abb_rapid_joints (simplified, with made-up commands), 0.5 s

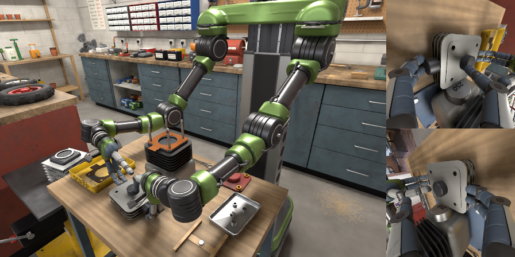R joints 15 39 62 85 -98 100, 697 -177 72, 10 68 -73, -10 -72 -68, 105, tips 0 -86 141, 12 36 147, -12 36 147. L joints -8 52 36 82 -89 87, 713 -67 56, -7 -66 -75, -10 -74 66, 76, tips 0 36 146, 12 -58 150, -12 -58 147. Torso joints 444. Base. Camera 1027 395 549, -70 -56 -44, -61 79 -4
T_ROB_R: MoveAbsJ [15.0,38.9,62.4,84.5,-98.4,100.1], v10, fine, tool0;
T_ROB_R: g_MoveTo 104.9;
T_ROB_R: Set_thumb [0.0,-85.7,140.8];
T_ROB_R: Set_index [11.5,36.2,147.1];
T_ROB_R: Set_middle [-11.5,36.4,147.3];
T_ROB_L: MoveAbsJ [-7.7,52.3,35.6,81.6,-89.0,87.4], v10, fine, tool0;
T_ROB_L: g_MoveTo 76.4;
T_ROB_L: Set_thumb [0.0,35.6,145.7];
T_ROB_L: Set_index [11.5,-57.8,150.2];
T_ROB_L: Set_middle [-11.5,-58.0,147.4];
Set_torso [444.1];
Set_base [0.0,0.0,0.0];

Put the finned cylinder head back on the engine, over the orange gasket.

T_ROB_R: MoveAbsJ [13.7,40.3,59.6,85.4,-99.6,98.8], v30, fine, tool0;
T_ROB_R: g_MoveTo 103.8;
T_ROB_R: Set_thumb [0.0,-85.1,140.8];
T_ROB_R: Set_index [11.5,35.9,147.5];
T_ROB_R: Set_middle [-11.5,34.2,147.8];
T_ROB_L: MoveAbsJ [-6.9,47.5,44.2,83.1,-88.3,91.6], v80, fine, tool0;
T_ROB_L: g_MoveTo 61.1;
T_ROB_L: Set_thumb [0.0,35.9,145.7];
T_ROB_L: Set_index [11.5,-51.2,151.9];
T_ROB_L: Set_middle [-11.5,-52.5,147.0];
Set_base [0.1,-0.1,0.0];
